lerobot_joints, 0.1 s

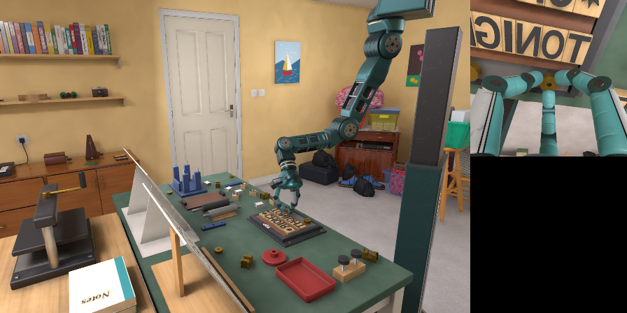R joints -52 18 67 40 -85 89, 274 357 33, 0 0 -100, 76 -65 0, 19, tips 0 -17 151, 15 9 151, -16 9 151. Torso joints 840. Base. Camera -231 1276 526, 62 -74 -26, -77 -64 -3
{"j1.pos": -51.5, "j2.pos": 18.1, "j3.pos": 67.0, "j4.pos": 40.1, "j5.pos": -84.7, "j6.pos": 88.6, "grip.pos": 13, "thumb_x.pos": 0.0, "thumb_y.pos": -17.5, "thumb_z.pos": 150.9, "index_x.pos": 15.5, "index_y.pos": 8.9, "index_z.pos": 151.1, "middle_x.pos": -15.7, "middle_y.pos": 9.1, "middle_z.pos": 150.9, "t1.pos": 840.4, "forward.pos": 0.0, "left.pos": 0.0, "turn_left.pos": 0.0}

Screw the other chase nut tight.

{"j1.pos": -51.7, "j2.pos": 15.9, "j3.pos": 70.1, "j4.pos": 39.8, "j5.pos": -79.6, "j6.pos": 96.2, "grip.pos": 2, "thumb_x.pos": 0.0, "thumb_y.pos": -2.0, "thumb_z.pos": 143.4, "index_x.pos": -6.1, "index_y.pos": -3.6, "index_z.pos": 138.5, "middle_x.pos": 4.8, "middle_y.pos": -2.9, "middle_z.pos": 138.4, "t1.pos": 840.4, "forward.pos": 0.0, "left.pos": 0.0, "turn_left.pos": 0.0}
